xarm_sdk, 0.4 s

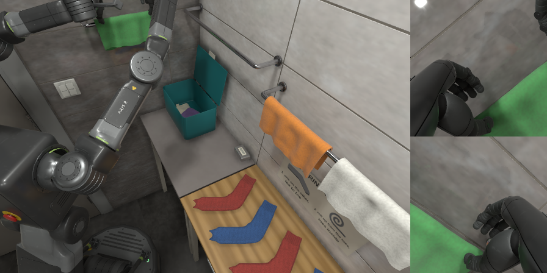R 687 -167 1433, 38 37 -85, 60 60 53, 39, tips 15 20 124, 21 74 126, 4 74 125, -13 75 122, -28 77 109. L 574 -31 1433, 56 26 -79, -72 -33 -62, 39, tips 15 -19 124, 21 -74 125, 4 -74 125, -13 -74 121, -27 -76 109. Base. Camera -252 -605 1755, 67 14 -73, 21 -98 0
right.set_servo_cartesian([687.4, -167.3, 1433.0, 148.1, 0.1, 134.8])
right.set_gripper_position(350)
right.move_thumb(14.6, 19.5, 124.5)
right.move_index(21.1, 74.0, 125.5)
right.move_middle(3.6, 74.0, 125.5)
right.move_ring(-12.6, 74.7, 121.7)
right.move_little(-27.7, 76.7, 109.3)
left.set_servo_cartesian([574.5, -31.1, 1432.5, -141.9, 0.2, -65.2])
left.set_gripper_position(350)
left.move_thumb(14.8, -19.3, 124.2)
left.move_index(20.9, -73.9, 125.3)
left.move_middle(3.8, -73.7, 125.4)
left.move_ring(-12.7, -74.4, 121.4)
left.move_little(-27.3, -76.4, 109.3)
base.move(0.0, 0.0, 0.0)

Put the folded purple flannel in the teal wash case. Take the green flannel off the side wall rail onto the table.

right.set_servo_cartesian([691.6, -163.3, 1429.8, 148.1, 0.0, 134.4])
right.set_gripper_position(348)
right.move_thumb(14.5, 20.0, 124.4)
right.move_index(21.1, 73.9, 125.5)
right.move_middle(3.6, 73.9, 125.5)
right.move_ring(-12.6, 74.5, 121.7)
right.move_little(-27.6, 76.5, 109.3)
left.set_servo_cartesian([579.0, -28.1, 1429.5, -141.9, 0.1, -65.2])
left.set_gripper_position(348)
left.move_thumb(14.7, -19.4, 124.2)
left.move_index(20.9, -73.8, 125.3)
left.move_middle(3.7, -73.6, 125.5)
left.move_ring(-12.7, -74.3, 121.4)
left.move_little(-27.4, -76.2, 109.3)
